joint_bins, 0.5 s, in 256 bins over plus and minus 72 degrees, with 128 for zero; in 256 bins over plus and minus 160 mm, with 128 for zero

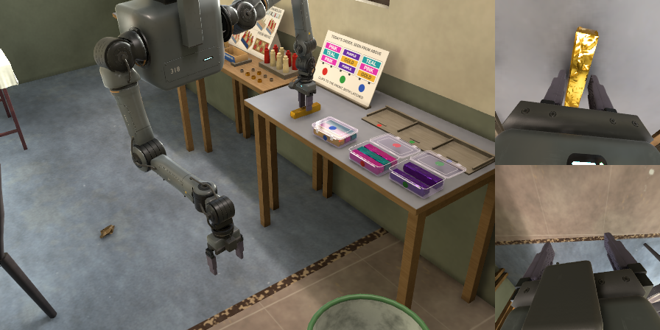R joints 8 -1 -6 79 8 -87 -2, 474 -210 752, 0 0 -100, 0 -100 0, 94. L joints 24 108 -113 105 -2 2 166, 0 621 840, 0 0 -100, -99 13 0, 41. Torso joints 498. Base. Camera 1459 -847 1857, -67 51 -54, 64 77 -6

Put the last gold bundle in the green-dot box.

128 128 128 128 128 128 128 255 128 128 128 128 128 128 128 75 128 128 128 128
